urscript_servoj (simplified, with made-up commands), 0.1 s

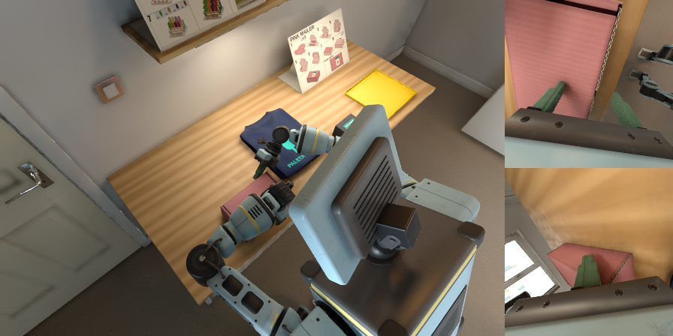R joints 95 24 -67 62 109 -72 30, 610 -61 64, -10 72 -68, -10 -69 -72, 0. L joints 111 17 -89 110 73 -92 2, 446 16 82, 18 1 -98, -98 0 -18, 85. Torso joints 394. Base. Camera 160 356 1090, 41 -35 -84, -66 -75 0
right: servoj([1.6544, 0.4124, -1.1728, 1.0831, 1.9035, -1.2632, 0.5301])
right: rq_move(255)
left: servoj([1.9319, 0.3050, -1.5575, 1.9122, 1.2742, -1.5990, 0.0305])
left: rq_move(58)
set_torso([0.394])
set_base([0.000, 0.000, 0.0000])

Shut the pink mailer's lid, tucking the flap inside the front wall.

right: servoj([1.6822, 0.4250, -1.1756, 1.0928, 1.8954, -1.2829, 0.5276])
right: rq_move(254)
left: servoj([1.9462, 0.3129, -1.5421, 1.9060, 1.3097, -1.6022, 0.0372])
left: rq_move(59)
set_torso([0.393])
set_base([0.000, 0.000, 0.0001])
